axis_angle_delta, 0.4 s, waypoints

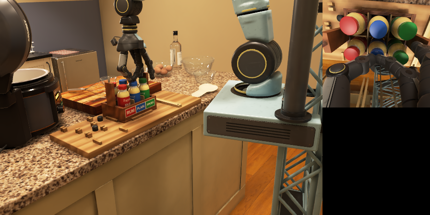R 541 -11 186, 2 4 -100, -26 -96 -4, 0, tips 0 -11 171, 30 80 182, 0 5 174, -30 89 179. Camera -44 982 470, 40 -85 -34, -91 -40 -5

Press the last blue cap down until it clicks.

position: -0.1 -0.2 1.9; rotation: -0.66 0.72 -0.24 0.7; gripper: 0.1; thumb: 0.0 -0.2 0.1; index: 0.0 2.9 -1.3; middle: 0.0 0.2 0.0; ring: 0.0 2.2 -1.1
